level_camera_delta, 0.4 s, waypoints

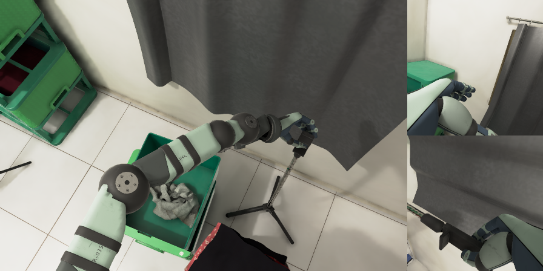R 201 860 329, 70 58 -42, 46 9 88, 15, tips 12 26 103, 13 52 105, 3 53 104, -11 52 102. L -696 427 164, 87 45 22, 22 6 -97, 81, tips 13 10 103, 18 -89 104, 3 -89 105, -11 -90 102. Camera 1804, -6 92 38, 100 6 0

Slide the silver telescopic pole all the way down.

R458465526500500500535t501481501i502521501m500517502r500516500 L500500500500500500500
